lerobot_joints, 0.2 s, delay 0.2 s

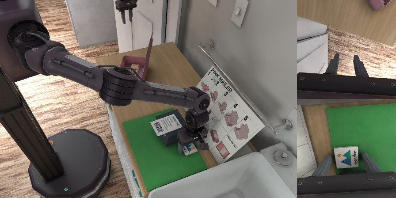R joints 87 61 -121 55 -60 17 8, 480 -569 21, 0 0 -100, -99 16 0, 73. L joints 105 25 -121 60 -74 27 -144, 618 234 178, -1 -5 -100, -100 -3 2, 34. Torso joints 751. Base. Camera 68 -919 885, 35 58 -74, 86 -52 0
{"right_j1.pos": 86.7, "right_j2.pos": 61.2, "right_j3.pos": -120.8, "right_j4.pos": 54.8, "right_j5.pos": -60.4, "right_j6.pos": 17.4, "right_j7.pos": 7.8, "right_grip.pos": 66, "left_j1.pos": 105.1, "left_j2.pos": 25.2, "left_j3.pos": -120.8, "left_j4.pos": 59.8, "left_j5.pos": -74.3, "left_j6.pos": 26.8, "left_j7.pos": -143.6, "left_grip.pos": 31, "t1.pos": 751.0, "forward.pos": 0.0, "left.pos": 0.0, "turn_left.pos": 0.0}

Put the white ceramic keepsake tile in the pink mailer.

{"right_j1.pos": 86.6, "right_j2.pos": 61.2, "right_j3.pos": -120.8, "right_j4.pos": 54.7, "right_j5.pos": -60.4, "right_j6.pos": 17.5, "right_j7.pos": 7.7, "right_grip.pos": 30, "left_j1.pos": 105.1, "left_j2.pos": 25.2, "left_j3.pos": -120.8, "left_j4.pos": 59.8, "left_j5.pos": -74.3, "left_j6.pos": 26.8, "left_j7.pos": -143.6, "left_grip.pos": 31, "t1.pos": 750.9, "forward.pos": 0.0, "left.pos": 0.2, "turn_left.pos": 0.0}
